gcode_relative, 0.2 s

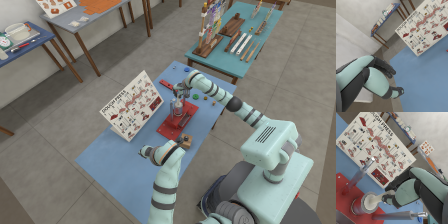R 710 -57 274, -1 1 -100, 98 20 -1, 9, tips 13 26 105, 18 45 106, 4 49 106. L 498 310 383, 0 0 -100, -93 -37 0, 33, tips 12 -17 104, 17 -62 105, 4 -62 105. Base. Camera 283 378 1019, 43 -35 -83, -69 -73 -5

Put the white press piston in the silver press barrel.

T1 G91 G1 X0.2 Y-0.3 Z-17.8 A0.0 B0.0 C0.0 S0.0
T2 G91 G1 X0.0 Y0.0 Z0.0 A0.0 B0.0 C0.0 S33.3
